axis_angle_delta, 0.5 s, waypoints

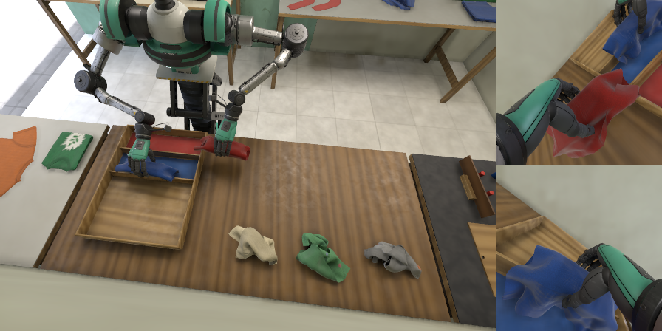R 544 -54 107, 40 0 -92, 92 0 40, 68, tips 17 -9 123, 22 73 126, 4 73 126, -13 73 123, -28 66 109. L 408 256 146, 11 -3 -99, -95 30 -11, 70, tips 18 -2 125, 21 -92 128, 4 -84 127, -13 -82 121, -28 -84 109. Base. Camera 930 423 962, -47 -5 -88, -11 99 1

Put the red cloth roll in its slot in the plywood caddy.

right position: -1.3 0.0 -2.8; rotation: 0.05 -1.00 0.00 3.4; gripper: 5.3; thumb: -0.1 2.9 0.3; index: -0.1 -1.4 -0.3; middle: 0.0 -0.8 -0.2; ring: 0.1 -0.6 -0.1; little: 0.0 0.0 0.0
left position: 0.0 0.0 0.1; gripper: 5.6; thumb: -0.2 -2.0 0.0; index: 0.0 0.0 0.0; middle: 0.1 1.6 -0.4; ring: 0.0 0.1 0.0; little: 0.0 0.0 0.0
base: 0.0 0.0 0.0
